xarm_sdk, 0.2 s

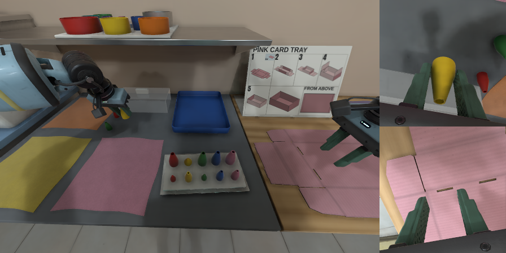R 412 -367 112, 1 1 -100, 100 1 1, 38. L 615 280 74, 35 -2 -94, 4 100 -1, 31. Base. Head 2 44. Camera 216 2 391, 72 2 -70, 3 -100 0
right.set_servo_cartesian([411.7, -367.0, 111.6, 179.5, -0.4, 90.7])
right.set_gripper_position(292)
left.set_servo_cartesian([615.1, 280.4, 74.1, -179.6, 20.6, 177.9])
left.set_gripper_position(239)
base.move(0.0, 0.0, 0.0)
head.move(1.6, 44.1)

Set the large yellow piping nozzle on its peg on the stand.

right.set_servo_cartesian([411.6, -366.8, 111.8, 179.5, -0.4, 90.7])
left.set_servo_cartesian([598.6, 266.4, 84.1, -179.6, 20.6, 170.4])
left.set_gripper_position(199)
